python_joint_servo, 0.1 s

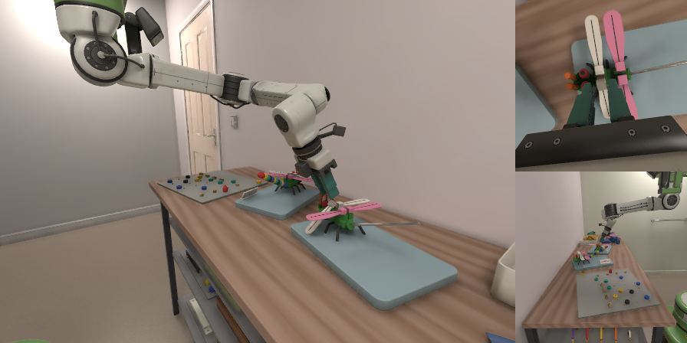R joints -2 83 99 92 -52 -76 94, 783 -365 132, 48 -11 -87, -20 -98 1, 24. Torso joints 517. Base. Camera 306 -750 325, 54 81 -23, 83 -55 -1
arm.servo_j([-0.042, 1.446, 1.736, 1.609, -0.913, -1.329, 1.647])
arm.gripper.move(0.024)
torso.move(0.517)
base.move(0.000, 0.000, 0.000)

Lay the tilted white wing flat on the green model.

arm.servo_j([-0.043, 1.423, 1.745, 1.583, -0.908, -1.303, 1.669])
